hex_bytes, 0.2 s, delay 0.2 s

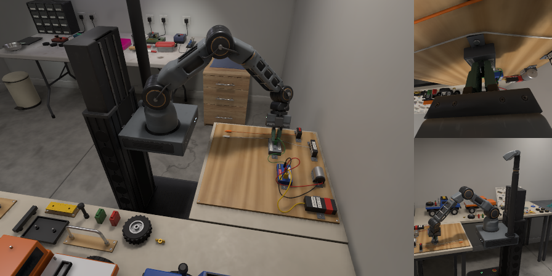R 291 664 818, -8 88 -46, 99 0 -17, 10. Base. Camera 707, 0 63 78, 100 1 0

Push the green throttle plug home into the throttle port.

7FF80180B80280B7FEBC1800800800
